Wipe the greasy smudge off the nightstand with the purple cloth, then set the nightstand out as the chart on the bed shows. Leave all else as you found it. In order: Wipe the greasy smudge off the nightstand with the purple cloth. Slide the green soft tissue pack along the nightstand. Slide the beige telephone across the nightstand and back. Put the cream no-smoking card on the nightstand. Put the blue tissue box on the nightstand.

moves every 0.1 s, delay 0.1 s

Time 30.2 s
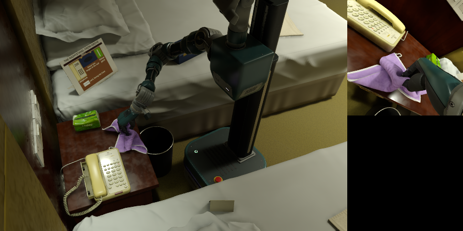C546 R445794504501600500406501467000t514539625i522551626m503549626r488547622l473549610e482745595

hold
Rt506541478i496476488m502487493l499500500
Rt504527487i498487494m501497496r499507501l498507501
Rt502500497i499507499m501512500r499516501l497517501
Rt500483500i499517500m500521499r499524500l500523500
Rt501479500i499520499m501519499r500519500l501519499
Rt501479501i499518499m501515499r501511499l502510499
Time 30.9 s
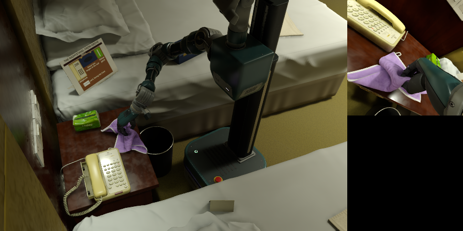C546 R445794504501600500406501467013t515534624i521561626m504563626r487565622l471567610e482745595

Rt500492500i500507499m500506500r501504500l501504499
Rt500499500i500501500m500502500
R501494500t500499500i500501500m500502500r500503500l500503500
R500474501t500493500i500507500m500507500r500509500l500508500
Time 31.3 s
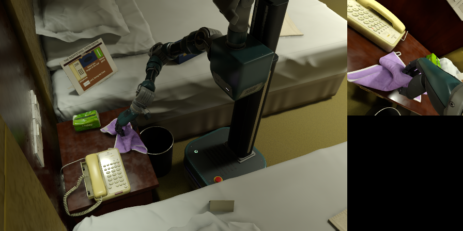C546 R445794504501600500406501467037t515521624i521573625m504573625r488572622l472574609e482745595

R495458505t500488500i500513500m500513500r500513500l500514500e489480506
R486464520501500498500t500484500i500516500m500516500r500515500l501514499
R477480536502500495500t500482500i500518500m500518500r500518500l501513497
R472492545502500494500t500482500i500518500m500518500r500516499l500512496
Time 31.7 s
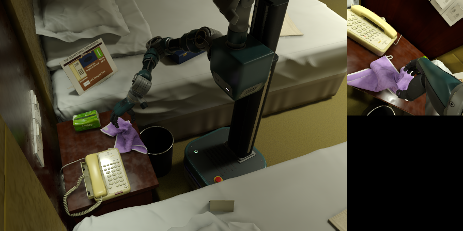C546 R441781510503600501406503467064t515508624i521587625m504587625r487586622l473589609e479737599

R471497546502500495500t500485499i500511500m500515500r500515499l499512495
R470499546502500495500l499509496
R473499542502500495500i500503500r500505500
R485499525
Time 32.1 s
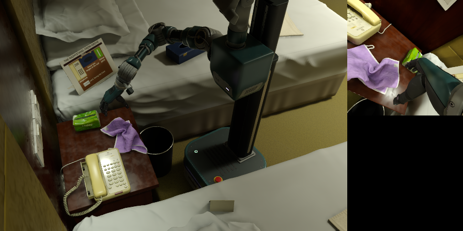C546 R428780531511599504406512467096t515490624i521601625m504604625r487604621l472602604e482724611

R496499508
hold
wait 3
R502500499
hold
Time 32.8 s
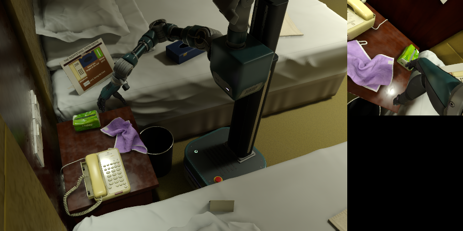C546 R425780535513599505407514467096t515490623i521604625m504605625r487605621l472603603e483721613

hold
R501502500
R498519499
R494535498
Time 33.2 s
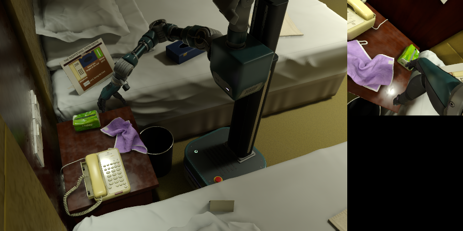C546 R426780535513599505407514467096t515490623i521604625m504605625r487605621l472603603e484721613

R488532496
R482521494500500500500
R478509492
R477502492
